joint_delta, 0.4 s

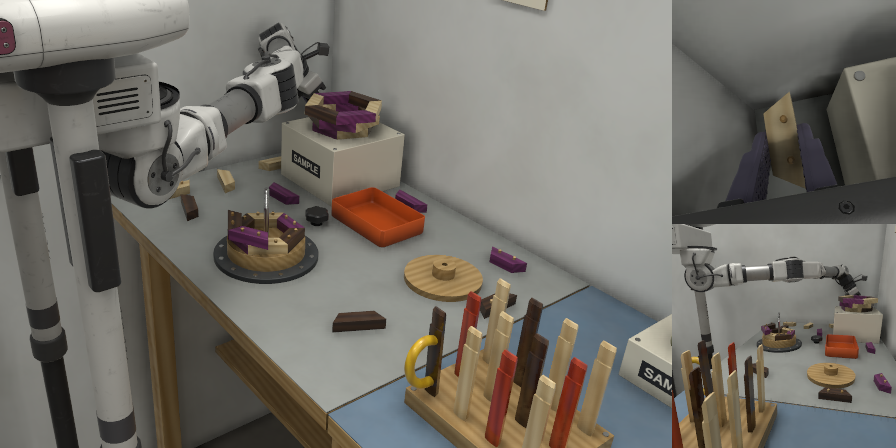R joints -20 94 -99 42 -112 71 66, 900 455 978, 58 1 -82, 2 -100 0, 25. Torso joints 669. Base. Camera -135 -939 1587, 55 69 -47, 80 -60 5

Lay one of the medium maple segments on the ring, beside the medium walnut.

R581553549618550498381475 B500500500
